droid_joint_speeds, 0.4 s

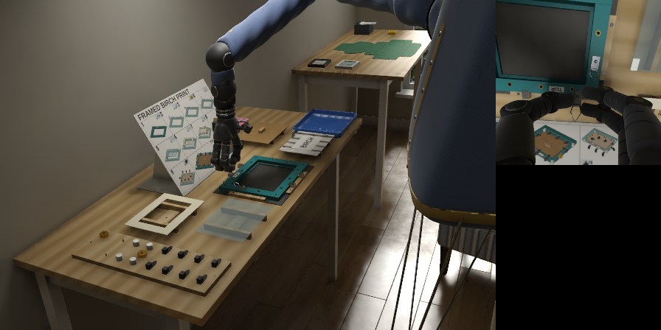R joints 100 51 -122 106 -64 -1 64, 707 -364 69, 0 1 -100, 19 98 1, 10, tips 0 -18 159, 15 13 160, -15 15 160. Torso joints 815. Base. Camera 228 1042 773, 26 -87 -43, -96 -26 -6

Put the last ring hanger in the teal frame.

[0.11, 0.48, -0.12, 0.10, -0.04, -0.05, -0.39, 1.00, 0.000, 0.000, 0.000, 0.000, 0.000, 0.000, 0.000, 0.000, 0.000, -0.003, 0.000, 0.000, 0.000]
